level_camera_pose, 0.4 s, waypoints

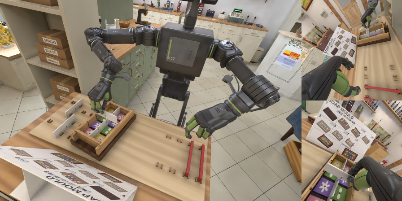R -186 502 500, -1 99 -13, -50 -12 -86, 0, tips 15 38 124, 23 52 126, 6 53 125, -10 43 56, -22 41 51. L 212 396 319, 0 100 0, 99 0 17, 60, tips 15 -9 125, 24 -84 125, 6 -84 126, -10 -40 66, -21 -39 59. Base. Camera 647, 6 64 77, 99 -10 0
R453625375499599487450488414000t500500500i500500500m500500500r500500500l500500500 L553599330500600500599500517060t500500500i500500500m500500500r500500500l500500500 B500500500

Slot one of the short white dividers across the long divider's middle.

R453628375501599485451488414000t502510496i498493497m500496498 L553599330500600500599500517061
